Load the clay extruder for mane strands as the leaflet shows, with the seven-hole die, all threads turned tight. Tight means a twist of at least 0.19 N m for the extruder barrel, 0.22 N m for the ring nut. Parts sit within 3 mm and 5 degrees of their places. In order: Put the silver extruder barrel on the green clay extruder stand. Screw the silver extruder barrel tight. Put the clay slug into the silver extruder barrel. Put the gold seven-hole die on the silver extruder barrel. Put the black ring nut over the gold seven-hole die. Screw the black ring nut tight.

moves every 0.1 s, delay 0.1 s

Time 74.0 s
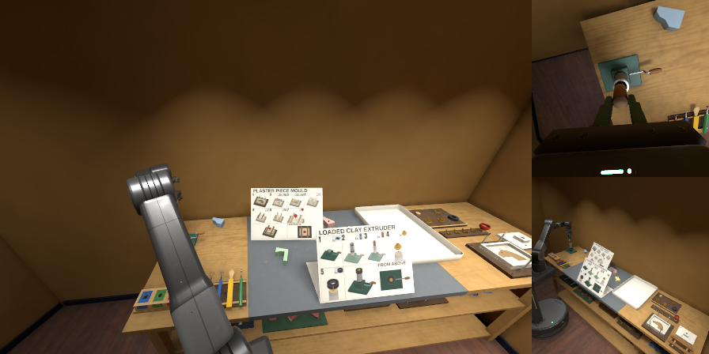C527 R382645431499600499600500497028e424563352

R501504500
R502509500
R502513500
R502517500
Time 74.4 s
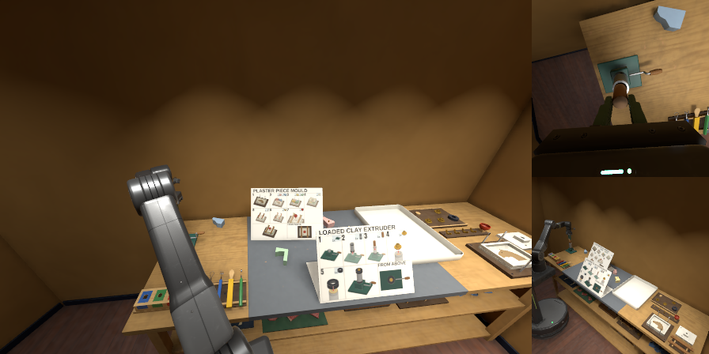C527 R382648431500600499600500497028e424564352

R501521499
R501522499
R501518499
R502513499500500500512
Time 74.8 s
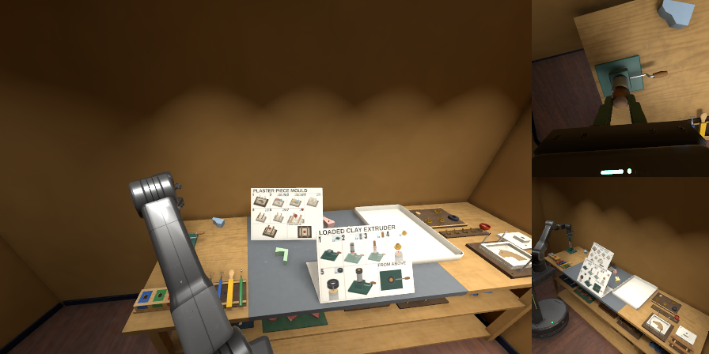C527 R382657431500600499600500497028e423567354

R501506499
hold
hold
hold
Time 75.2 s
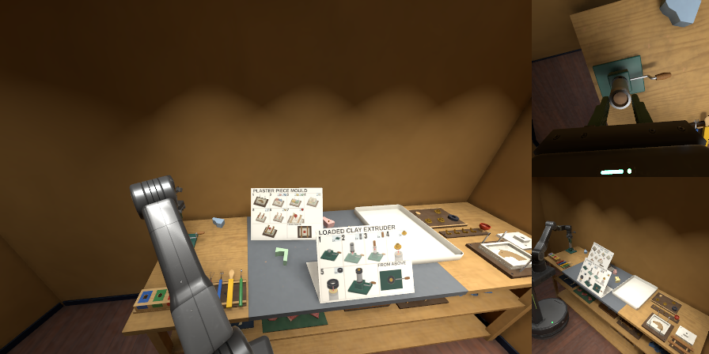C527 R382660431500600499600500497040e422569354

hold
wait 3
R502499500
hold
hold
